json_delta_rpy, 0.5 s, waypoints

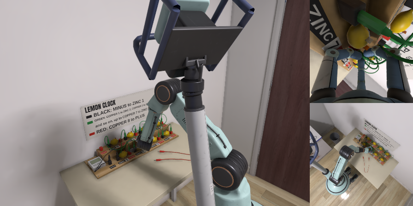R 560 -52 45, 70 -51 -51, 38 -35 86, 9, tips 0 -8 127, 14 6 132, -13 7 131. Base. Camera -301 563 697, 72 -60 -34, -65 -76 -4

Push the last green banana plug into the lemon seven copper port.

{"arm": {"position": {"x": 0.7, "y": -0.7, "z": 1.0}, "rotation": {"roll": -0.2, "pitch": -0.1, "yaw": 0.0}, "grip": 0.26, "thumb": {"thumb_x": 0.0, "thumb_y": -25.5, "thumb_z": 8.3}, "index": {"index_x": 6.1, "index_y": 5.2, "index_z": 0.9}, "middle": {"middle_x": -6.1, "middle_y": 4.2, "middle_z": 0.8}}, "base": {"forward": -0.1, "left": 0.0, "turn_left": 0.0}}
